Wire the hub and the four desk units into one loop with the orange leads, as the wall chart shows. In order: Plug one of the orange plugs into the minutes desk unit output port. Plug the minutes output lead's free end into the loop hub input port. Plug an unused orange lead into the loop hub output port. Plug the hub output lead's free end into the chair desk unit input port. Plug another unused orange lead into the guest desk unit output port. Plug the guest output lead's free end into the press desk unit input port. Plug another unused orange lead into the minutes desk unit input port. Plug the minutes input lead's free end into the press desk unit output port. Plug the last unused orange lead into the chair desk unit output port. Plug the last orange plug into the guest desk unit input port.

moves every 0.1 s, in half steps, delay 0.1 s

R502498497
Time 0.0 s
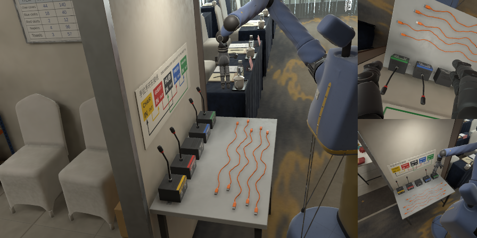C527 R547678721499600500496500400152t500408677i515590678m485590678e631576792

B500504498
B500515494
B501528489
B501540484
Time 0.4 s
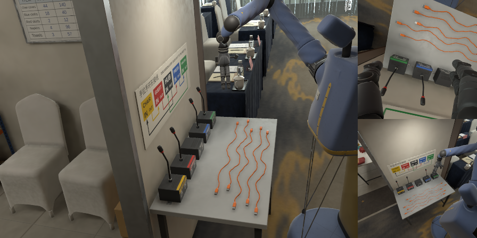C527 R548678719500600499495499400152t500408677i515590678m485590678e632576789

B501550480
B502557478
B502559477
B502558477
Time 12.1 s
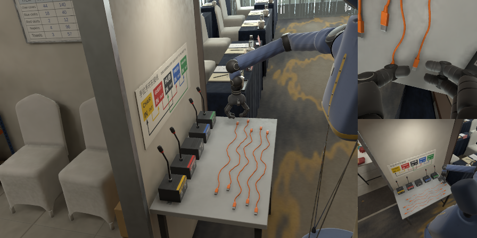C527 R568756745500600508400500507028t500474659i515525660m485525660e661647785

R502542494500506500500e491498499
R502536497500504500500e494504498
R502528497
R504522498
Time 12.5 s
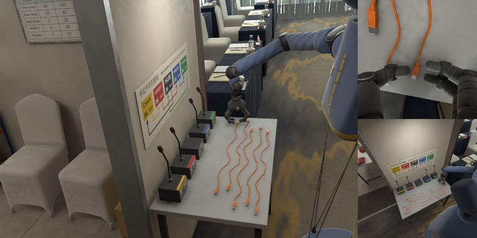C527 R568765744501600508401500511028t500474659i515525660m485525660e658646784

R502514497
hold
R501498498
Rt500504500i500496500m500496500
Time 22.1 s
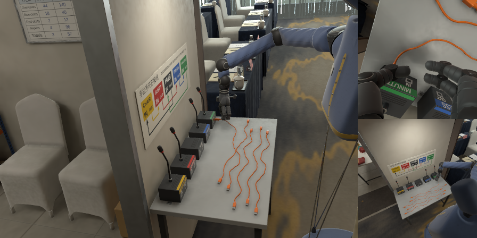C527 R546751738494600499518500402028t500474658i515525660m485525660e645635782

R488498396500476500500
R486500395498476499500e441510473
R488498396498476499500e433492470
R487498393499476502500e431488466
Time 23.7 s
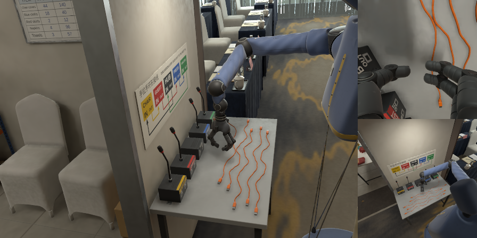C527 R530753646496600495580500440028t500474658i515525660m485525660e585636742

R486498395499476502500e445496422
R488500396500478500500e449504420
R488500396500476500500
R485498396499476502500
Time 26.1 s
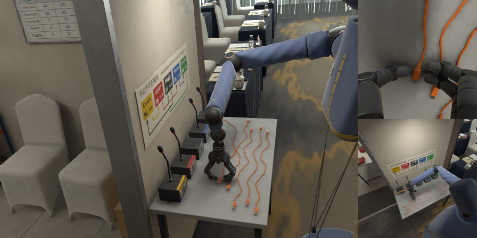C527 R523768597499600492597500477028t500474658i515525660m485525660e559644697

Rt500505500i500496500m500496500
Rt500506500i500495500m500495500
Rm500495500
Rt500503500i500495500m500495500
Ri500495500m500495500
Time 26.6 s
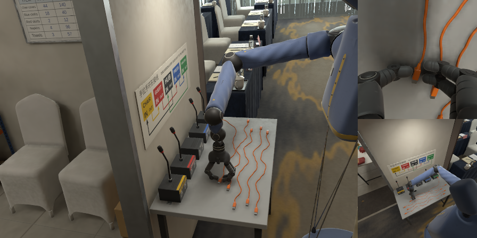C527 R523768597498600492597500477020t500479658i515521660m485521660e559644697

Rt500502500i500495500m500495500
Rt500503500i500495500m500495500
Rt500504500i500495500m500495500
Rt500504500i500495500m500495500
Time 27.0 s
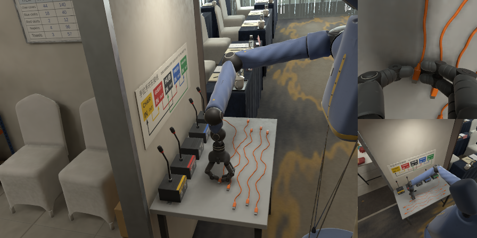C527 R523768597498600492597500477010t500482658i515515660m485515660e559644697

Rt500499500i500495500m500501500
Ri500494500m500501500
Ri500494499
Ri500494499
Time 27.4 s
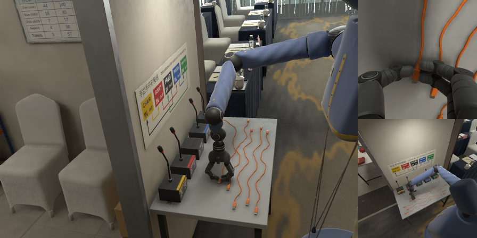C527 R523768597498600492597500477008t500482659i515511661m485514661e559644698

Rt500505498i500497498m500496498
Rt500512494i500492495m500491495
Rt500518490i500488492m500486493
Rt500518489i500486491m500485492
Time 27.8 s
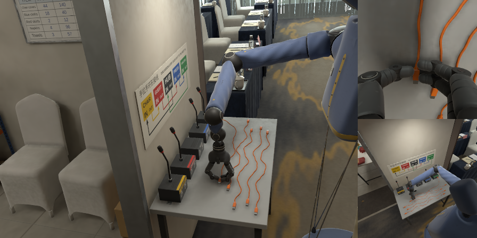C527 R523768597498600492597500477006t500482659i515509661m485513660e559644697

Rt500518489
Ri500485491
Rm500485492
Rt500518489
hold
R503492500
R502478501500502500500
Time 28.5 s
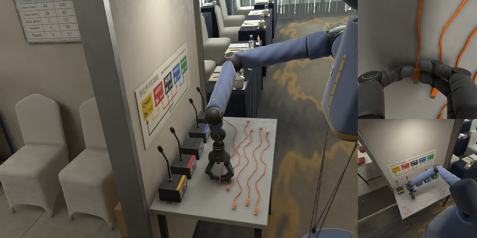C527 R523768597498600492597500477005t500484659i515509661m485513660e559644697

R498460506500508500500
R497448515500518500500e500470517
R497446522501528498500e504474525
R497450525501532498500e508480530
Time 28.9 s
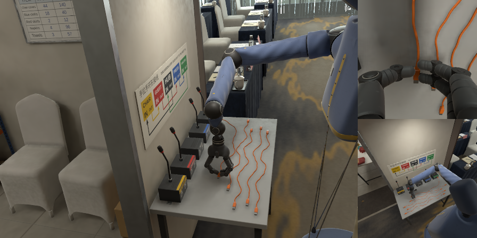C527 R523761599498600492595500470004t500484659i515509661m485513660e560639701

R495462531501534498500
R495476531501536498500
R495490531501536498500
R496494534501536498500
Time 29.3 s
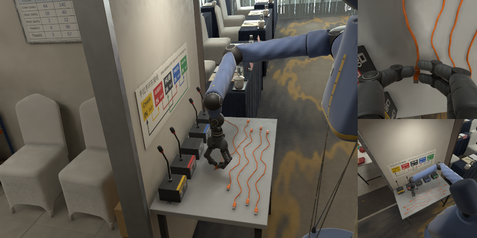C527 R522753607497600493582499443004t500484659i515509661m485513660e562636707

R497494532501536498500e510494524
R497494535501536498500e507474525
R499494533500536500500e509476526
R502496536498536499500e514492529
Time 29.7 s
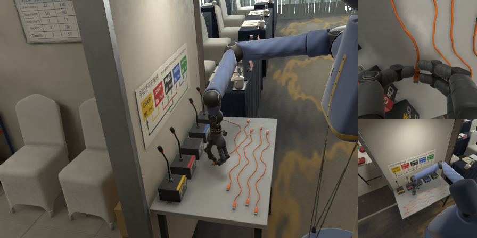C527 R521752615496600494563498423004t500484659i515509661m485513660e564634713

R502496538500534497500e517506532
R502498538501534498500e519510533
R505500538500536500500e520512534
R507502539500536500500e520508534
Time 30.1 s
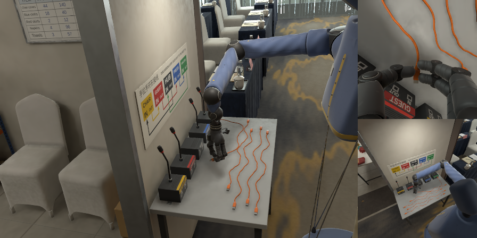C527 R521752624495600495540497408004t500484659i515509661m485513660e568633720

R508504540500536497500e522510535
R508502540500534497500
R507502542500536500500
R508502540500536500500
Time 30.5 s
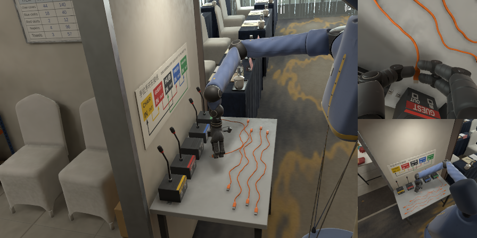C527 R523753633495600495513496401004t500484659i515509661m485513660e573635728

R508504540500536500500
R507504539500534500500
R497514539500532500500
R481530538498528499500
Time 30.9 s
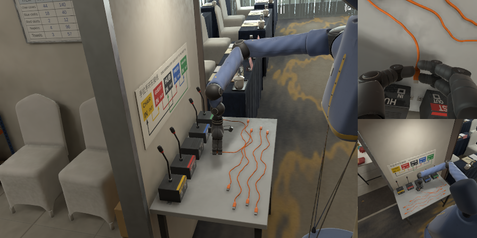C527 R524754643493600496486496401004t500484659i515509661m485513660e579637735

R468534531500520500500
R462528522500512500500
R465518515500506500500
R470506511e496500495
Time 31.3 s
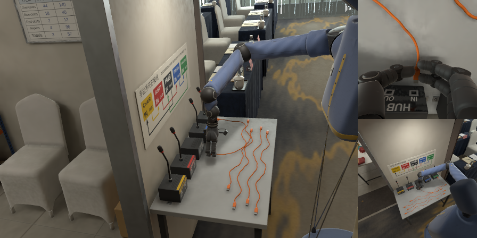C527 R517762650494600497472495404004t500484659i515509661m485513660e581642736

R479498505e495496494
Re498496499
hold
hold
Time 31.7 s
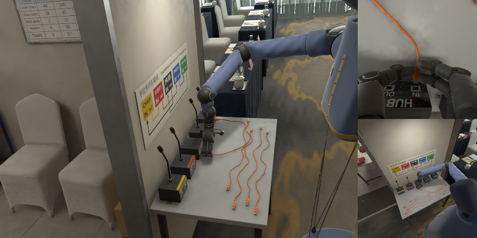C527 R513762651494600497472495404004t500484659i515509661m485513660e580641735

hold
R491496499500502503500
R483494500502502504500
R484494501
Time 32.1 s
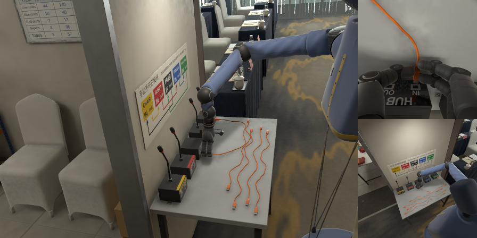C527 R512762652492600497471495404004t500484659i515509661m485513660e580641735

R487496501
R487498501
R490498500
R493498500
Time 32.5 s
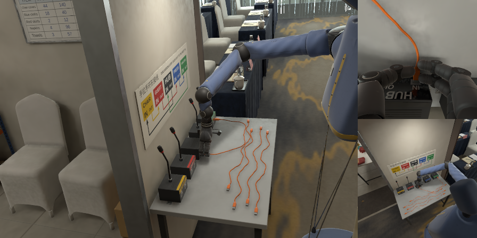C527 R509762652492600498471495404004t500484659i515509661m485513660e579641734

hold
hold
hold
R494498501500496500500
R489498502500494500500
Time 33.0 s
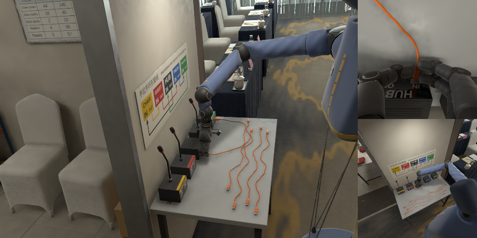C527 R508762653492600498471495404004t500484659i515509661m485513660e579641734

R484498501
R482498502
R484498501
hold
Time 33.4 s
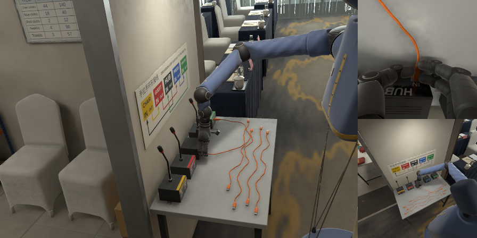C527 R507762653492600497474495404004t500484659i515509662m485513660e578641733

R496496499
R498496499
R501496498
R505496496
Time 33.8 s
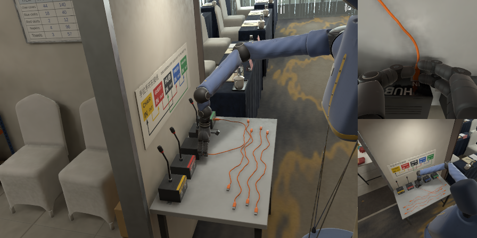C527 R506762653492600497474495404004t500484659i515509662m485513660e578641733

R505496496500498500500
hold
hold
Rt500517489i500486490m500486492
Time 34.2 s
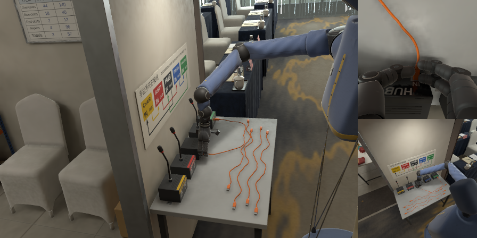C527 R507762653492600497474495404004t500484659i515509662m485513660e579641734

Rt500509494i500495494m500493496
Rt500500498i500505497m500501499
Rt500497500i500508499m500505500
Ri500508500m500505500
Rt500497501i500505501
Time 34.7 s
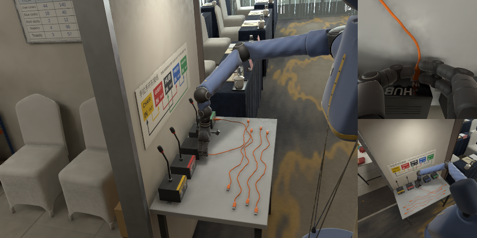C527 R507762653492600497474495404008t500483658i515513659m485514660e579641734

Rm500501500
hold
R504488498t500493500i500507500m500507500
R512470496500502500500
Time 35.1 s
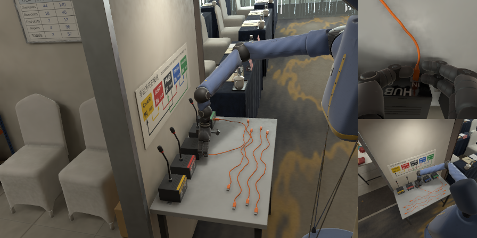C527 R507762653492600497474495403014t500481659i515518660m485518660e579641734

R524460500500508500500
R540462506502518501500
R552468520503528500500e516470529
R565474533501536498500e522454538
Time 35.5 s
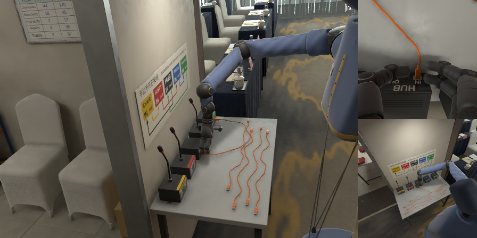C527 R512755653491600498468495405028t500474659i515524660m485524660e581638738

R569482551501536498500e539472552
R568490570501532498500e555492564
R566496583501530498500e566500569
R565500588501528498500e570500567
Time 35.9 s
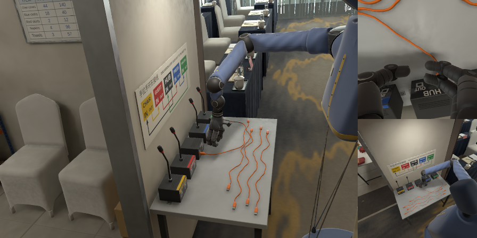C527 R527751665491600501444496417028t500474659i515525660m485525660e590631749

R562500588501528498500
R562500588501528498500
R562500588502526497500
R561502587502526497500e578494555
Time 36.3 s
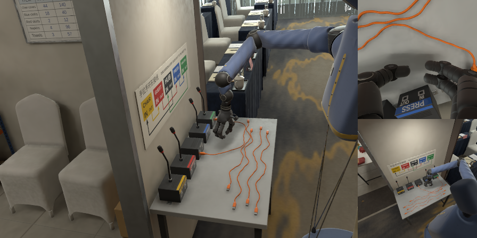C527 R541752685492600503427496431028t500474659i515525660m485525660e607631764

R559500586501526498500e584492554
R561500587501526498500e590492554
R564500589501528498500
R562500588501528498500
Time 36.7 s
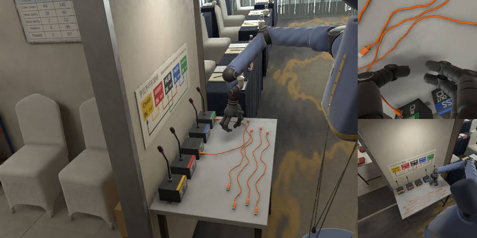C527 R555753704494600505415498447028t500474659i515525660m485525660e627629776

R561500587501526498500
R561500587501526498500
R561500587501526498500e595486533
R561500587501528498500
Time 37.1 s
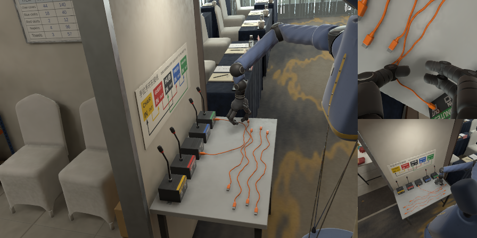C527 R570753725496600507406498466028t500474659i515525660m485525660e649628784

R559500586501526498500
R555500581501524498500
R547498565501520498500
R532498545501514498500
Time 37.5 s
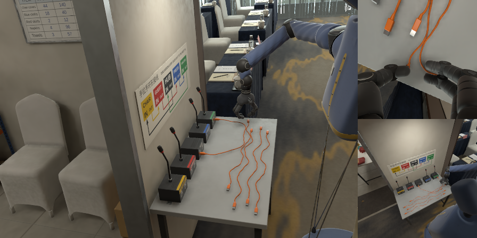C527 R583754744498600507401499486028t500474659i515525660m485525660e669626789

R517498524501508498500
hold
hold
R502496497502500501500
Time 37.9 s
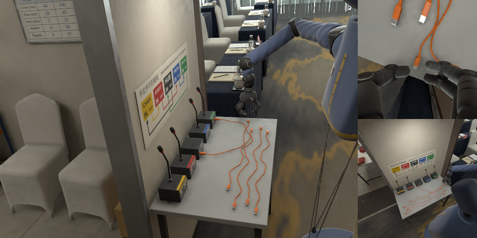C527 R588754750499600507400500493028t500474659i515525660m485525660e675625790

hold
hold
hold
R499512494500504500500
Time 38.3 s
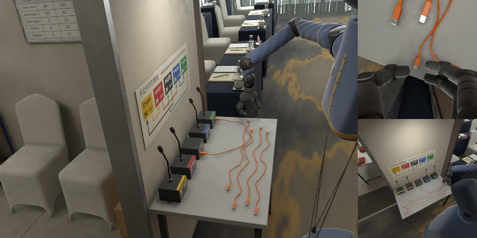C527 R588754750499600508400500493028t500474659i515525660m485525660e676625790

R497528493500508500500
R499538492500510500500
R499540492500510500500e476508495
R499536494500506500500e481508496
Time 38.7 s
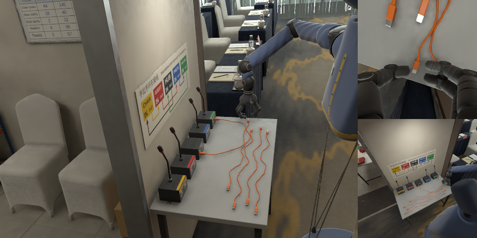C527 R587760749500600508400500498028t500474659i515525660m485525660e672627789

R500528497
R502522497
R502514497
hold
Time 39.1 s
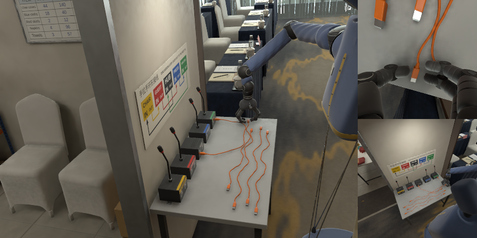C527 R587767749500600508400500501028t500474659i515525660m485525660e669629789

hold
R501496498t500506500i500496500m500496500
Ri500495500m500495500
Rt500505500i500495500m500495500
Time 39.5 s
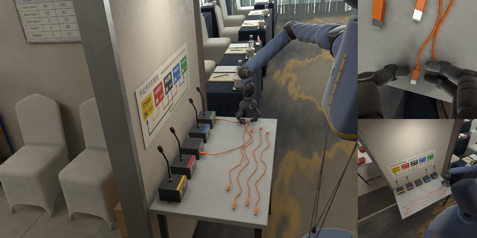C527 R587768749500600508400500501026t500475659i515524660m485524660e669629789

Rt500503500i500495500m500495500
Rt500502500i500495500m500495500
Rt500503500i500495500m500495500
Rt500503500i500495500m500495500
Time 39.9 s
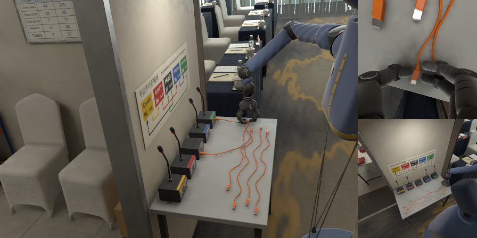C527 R587768749500600508400500501014t500480659i515517660m485518660e669629789

Rt500504500i500495500m500495500
Rt500499500i500495500m500498500
Rt500503498i500497499m500497499
Rt500510493i500492495m500491495
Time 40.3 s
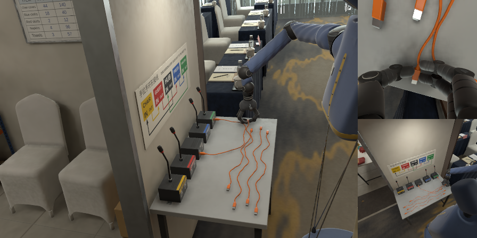C527 R587768749500600508400500501008t500482660i515513661m485514661e669629789

Rt500517490i500487492m500487492
Rt500518489i500486492m500485492
hold
hold
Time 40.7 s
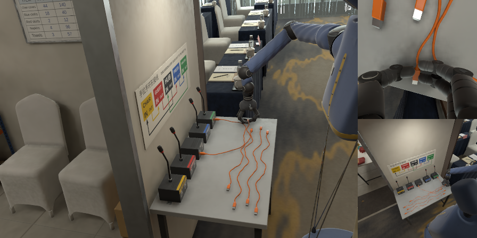C527 R587768749500600508400500501005t500484658i515511659m485513660e669629789

R501482496t500518489
R499466494500496500500i500486492
R494452488500488500500
R488442479500478500500
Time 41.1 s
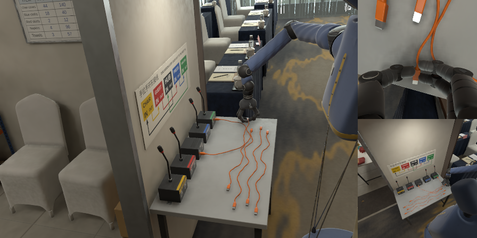C527 R587765749500600508400500499005t500484659i515511660m485513660e670628789

R474444464500470500500
R459454451500466500500
R447474440498466499500e435494488
R439486434498466499500
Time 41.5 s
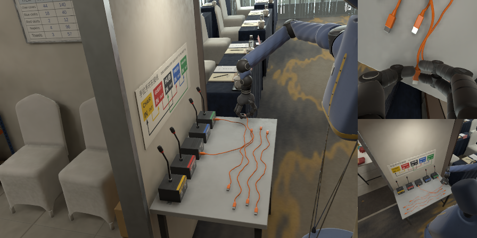C527 R581754742498600507402499478005t500485659i515511660m485513660e666626789

R438490432498464499500
R440492428497464500500
R443494425499466502500
R443494421499466502500
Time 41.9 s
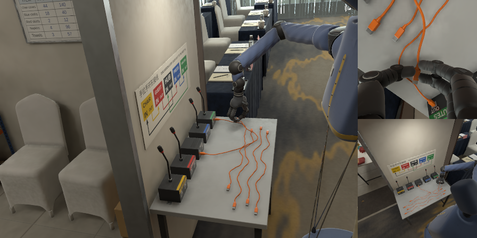C527 R566752727497600504412499453005t500485659i515511660m485513660e648627784

R447496416497464500500e421504466
R450498411497464500500
R454498409499466502500
R457500408499468502500
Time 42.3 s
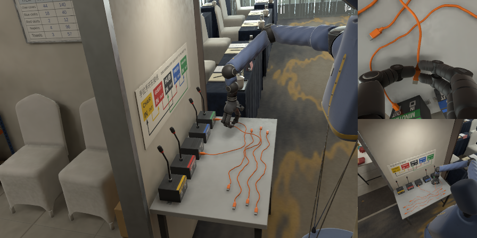C527 R553752709496600502428498430005t500485658i515511660m485513660e629628777

R460502408500468500500e423508453
R462504405498468499500e420506446
R460502403497468500500e428508446
R461502406497468500500m500484491
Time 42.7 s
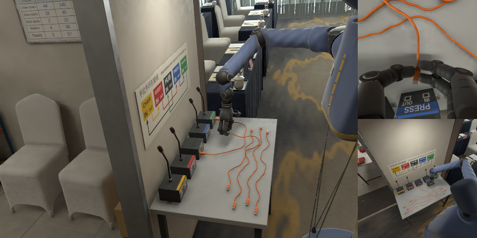C527 R543753689496600500448498415005t500485658i515511660m485513660e610630766

R460504408498468499500
R458508414500470500500
R453522438499476502500
R453534467499482502500e464518460
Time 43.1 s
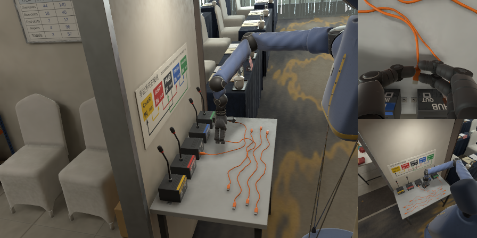C527 R532755669497600498471498404005t500485658i515511660m485513660e593632752

R454534489499488502500e475516470
R458522500499492502500e483514478
R465510505e491504489
R473500503e495500494
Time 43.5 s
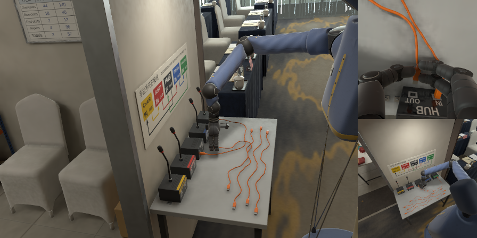C527 R522762666497600498481497402005t500485659i515511660m485513660e587635745

R486496502e496504495
R497496500
hold
hold
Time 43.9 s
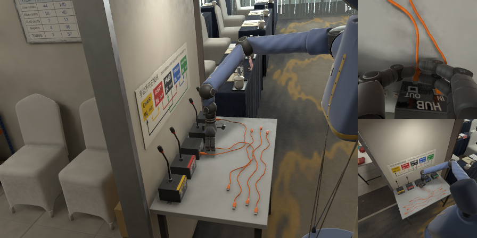C527 R518763666497600497481497402005t500485659i515511660m485513660e586635744

hold
hold
hold
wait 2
R494496501500502500500
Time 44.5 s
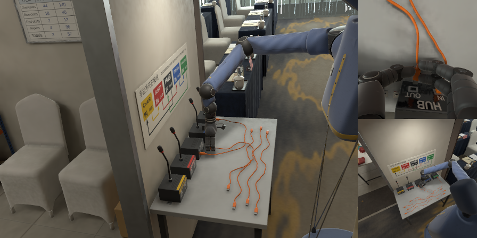C527 R518763666497600497481497402005t500485659i515511660m485513660e586635744

R485496504500504500500
R484496506
R486496502
R487496501
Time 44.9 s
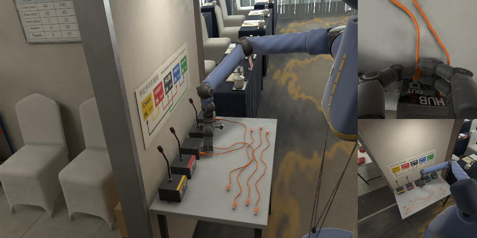C527 R515762668497600497479497402005t500485659i515511660m485513660e585635743

R489496502
hold
hold
R498498499
